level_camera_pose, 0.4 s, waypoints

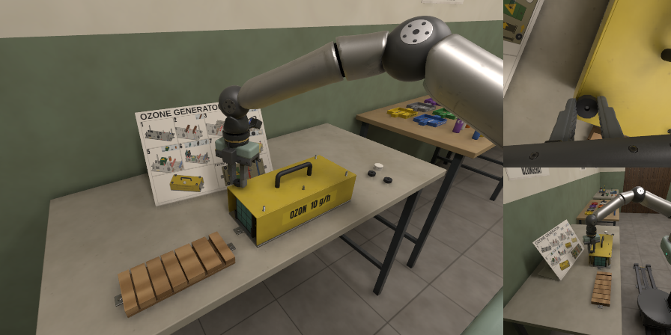R -43 392 597, 0 100 0, 85 0 -53, 25. Base. Camera 511, -1 51 86, 100 1 0
R489598399500600500585500447025 B500500500

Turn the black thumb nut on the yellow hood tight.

R489598399500600500512500401000
